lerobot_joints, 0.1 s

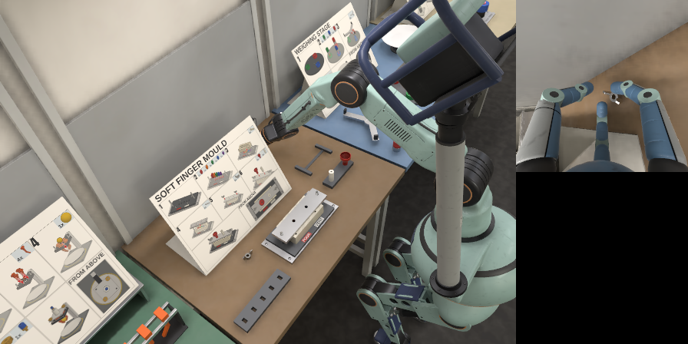R joints -3 43 88 -62 -26 -139, 701 141 41, 69 43 -58, -50 -30 -81, 31, tips 0 -23 147, 20 12 147, -20 12 147. Torso joints 161. Base. Camera -185 866 1146, 50 -47 -73, -77 -63 -12
{"j1.pos": -3.4, "j2.pos": 42.8, "j3.pos": 88.3, "j4.pos": -61.6, "j5.pos": -25.7, "j6.pos": -138.6, "grip.pos": 22, "thumb_x.pos": 0.0, "thumb_y.pos": -23.2, "thumb_z.pos": 146.9, "index_x.pos": 20.1, "index_y.pos": 11.6, "index_z.pos": 146.9, "middle_x.pos": -20.4, "middle_y.pos": 11.8, "middle_z.pos": 146.7, "t1.pos": 160.6, "forward.pos": 0.0, "left.pos": 0.0, "turn_left.pos": 0.0}

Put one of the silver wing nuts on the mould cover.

{"j1.pos": -3.5, "j2.pos": 44.6, "j3.pos": 87.6, "j4.pos": -59.1, "j5.pos": -26.2, "j6.pos": -141.2, "grip.pos": 22, "thumb_x.pos": 0.0, "thumb_y.pos": -23.3, "thumb_z.pos": 146.9, "index_x.pos": 20.4, "index_y.pos": 11.6, "index_z.pos": 147.0, "middle_x.pos": -20.5, "middle_y.pos": 11.7, "middle_z.pos": 147.1, "t1.pos": 160.6, "forward.pos": 0.1, "left.pos": -0.1, "turn_left.pos": 0.0}
